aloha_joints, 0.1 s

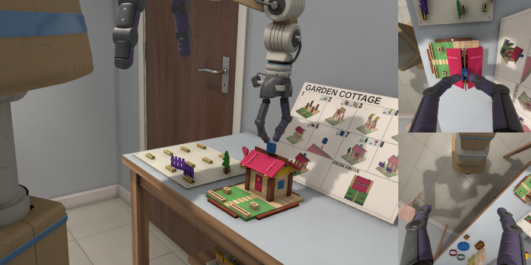R joints 130 -1 -108 94 -69 39 96, 346 -50 386, 0 0 -100, 0 100 0, 126, tips 0 -74 146, 0 74 147. L joints 87 56 -105 73 -73 5 -18, 393 479 149, -2 -3 -100, 58 81 -4, 15, tips 0 16 146, 0 -15 146. Torso joints 628. Base. Camera 536 -445 417, -32 91 -28, 94 34 3
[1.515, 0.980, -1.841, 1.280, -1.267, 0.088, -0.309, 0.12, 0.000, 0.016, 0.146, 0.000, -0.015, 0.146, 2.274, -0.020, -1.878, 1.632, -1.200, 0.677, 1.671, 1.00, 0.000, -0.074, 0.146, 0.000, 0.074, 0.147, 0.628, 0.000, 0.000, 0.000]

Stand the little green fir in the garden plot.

[1.521, 1.064, -1.832, 1.372, -1.268, 0.062, -0.315, 0.02, 0.000, 0.007, 0.143, 0.000, -0.003, 0.141, 2.275, -0.021, -1.877, 1.633, -1.200, 0.677, 1.673, 1.00, 0.000, -0.074, 0.146, 0.000, 0.074, 0.147, 0.628, 0.000, 0.000, 0.000]
